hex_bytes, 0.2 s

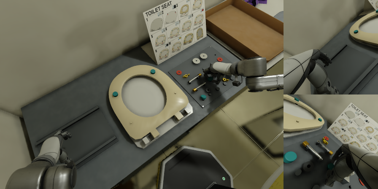R 358 697 445, -2 100 2, -69 -3 72, 11, tips 17 31 122, 18 69 123, 7 47 70, -11 45 62. L -324 609 70, 0 100 0, 40 0 -92, 83, tips 10 -1 134, 25 -101 135, 7 -101 136, -11 -43 71. Base. Camera 711, -4 89 46, 100 4 0

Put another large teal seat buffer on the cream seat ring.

93E8596827FD805778FFF7FA7C580E7F883A81E80080D7F98008008008047FE7FE800800800313800800800800800800800800800800800800800800800
